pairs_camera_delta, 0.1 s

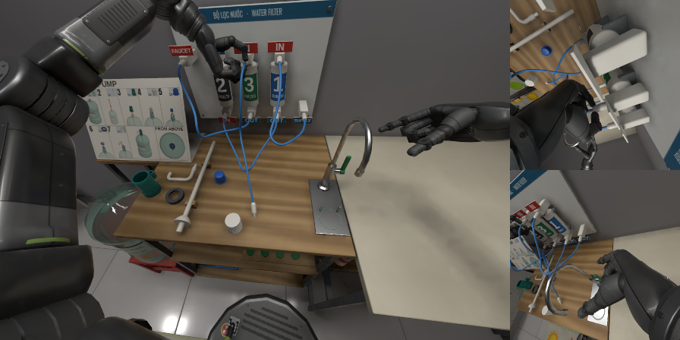R 294 -66 350, -82 39 41, 16 -54 83, 72, tips 15 -12 123, 15 106 124, 6 44 74, -10 40 66, -21 39 60. L -14 -285 460, 98 2 21, 17 -71 -68, 2, tips 16 -35 105, 18 -60 106, 7 -43 70, -10 -41 60, -21 -40 55. Base. Head 18 39. Camera 480, -6 -66 -75

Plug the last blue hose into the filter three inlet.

R: position x=+0 y=+0 z=+0 rotation rx=+0.1 ry=+0.0 rz=+0.0 grip=-1 thumb thumb_x=+0 thumb_y=+0 thumb_z=+0 index index_x=+0 index_y=+0 index_z=+0 middle middle_x=+0 middle_y=+0 middle_z=+0 ring ring_x=+0 ring_y=+0 ring_z=+0 little little_x=+0 little_y=+0 little_z=+0 | L: position x=-1 y=+1 z=-1 rotation rx=-0.2 ry=+0.4 rz=+0.7 grip=+15 thumb thumb_x=+2 thumb_y=+11 thumb_z=+2 index index_x=-1 index_y=-9 index_z=+1 middle middle_x=+0 middle_y=+0 middle_z=+4 ring ring_x=+0 ring_y=+0 ring_z=+2 little little_x=-1 little_y=+0 little_z=+2 | base forward=+0 left=+0 turn_left=+0.0
